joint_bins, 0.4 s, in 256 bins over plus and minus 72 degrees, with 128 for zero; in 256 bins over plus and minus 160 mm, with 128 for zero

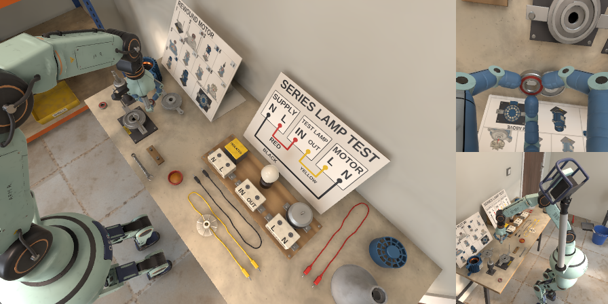R joints -38 25 91 -7 57 -35, 407 315 156, 1 -1 -100, 24 97 0, 28, tips 0 -23 133, 19 10 133, -19 10 133. Torso joints 244. Base. Camera 387 -289 865, 21 37 -90, 87 -50 0

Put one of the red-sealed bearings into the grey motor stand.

112 121 141 125 123 154 24 128 128 128 128 128 128 128 128 128 128 128 128 128
